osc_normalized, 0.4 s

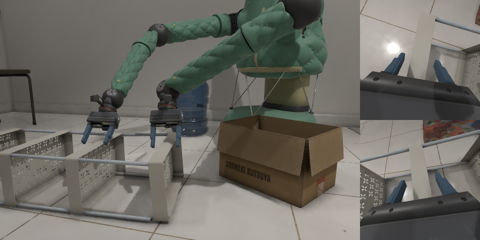R 1038 140 211, 50 58 -64, 76 -65 0, 76. L 840 311 213, 31 49 -81, 79 -61 -6, 76. Camera 1218 1094 461, -48 -86 -19, -87 49 -1

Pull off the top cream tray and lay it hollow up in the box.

[-0.326, -0.369, 0.021, -0.002, -0.006, -0.004, -0.38, -0.303, -0.408, 0.013, -0.002, -0.005, 0.001, -0.37]
